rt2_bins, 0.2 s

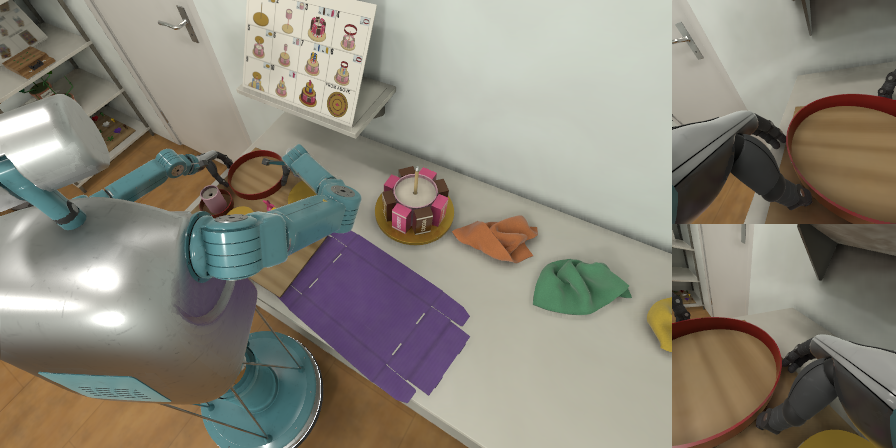R 596 -157 30, 1 41 -91, 100 -7 -2, 75, tips 15 2 124, 21 92 126, 4 92 125. L 598 55 30, 0 -43 -90, -100 -6 3, 75, tips 15 -2 125, 21 -92 126, 4 -91 125. Base. Camera -253 -499 990, 55 14 -83, 7 -99 -12

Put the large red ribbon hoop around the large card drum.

0 128 134 127 128 128 128 56 128 128 128 128 128 128 128 128 128 128 122 128 128 128 128 56 128 128 128 128 128 128 128 128 128 128 128 128
